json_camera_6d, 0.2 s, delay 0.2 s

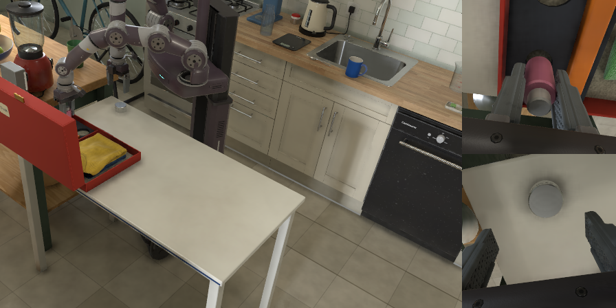R -526 -317 2272, -11 81 58, 80 42 -42, 94. L -716 -178 2133, -13 81 57, -59 40 -70, 31. Base. Camera 2048, 12 -81 -58
{"right": {"position": [-0.526, -0.317, 2.272], "rotation": [0.586, -0.418, 0.694, 0.802, 0.420, -0.425], "gripper": 0.094}, "left": {"position": [-0.716, -0.178, 2.133], "rotation": [0.796, 0.431, -0.425, -0.591, 0.398, -0.702], "gripper": 0.031}, "base": [0.000, 0.000, 0.000]}

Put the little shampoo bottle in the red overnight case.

{"right": {"position": [-0.526, -0.317, 2.273], "rotation": [0.587, -0.418, 0.694, 0.802, 0.421, -0.424], "gripper": 0.094}, "left": {"position": [-0.717, -0.171, 2.139], "rotation": [0.800, 0.433, -0.416, -0.585, 0.403, -0.704], "gripper": 0.025}, "base": [0.000, 0.000, 0.000]}
